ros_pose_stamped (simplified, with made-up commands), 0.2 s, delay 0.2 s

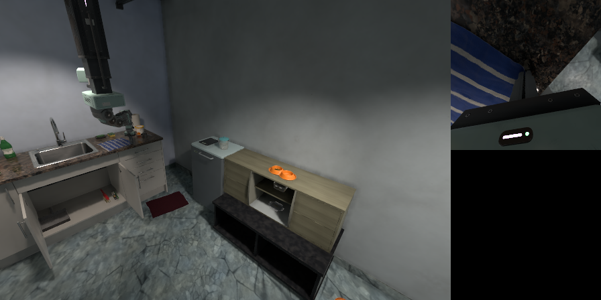R 607 -362 923, 0 0 -100, -67 -74 0, 2. Base. Camera -1691 475 1848, 61 -68 -41, -73 -68 3
pose: {position: {x: 0.6075, y: -0.3622, z: 0.9234}, orientation: {x: -0.933, y: 0.359, z: -0.002, w: 0.001}}
gripper: {position: 0.0023}
base: {forward: 0.0000, left: 0.0000, turn_left: 0.000}

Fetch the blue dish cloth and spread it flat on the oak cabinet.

pose: {position: {x: 0.6071, y: -0.3625, z: 0.9547}, orientation: {x: -0.933, y: 0.359, z: 0.003, w: 0.001}}
gripper: {position: 0.0032}
base: {forward: -0.0001, left: 0.0001, turn_left: 0.000}
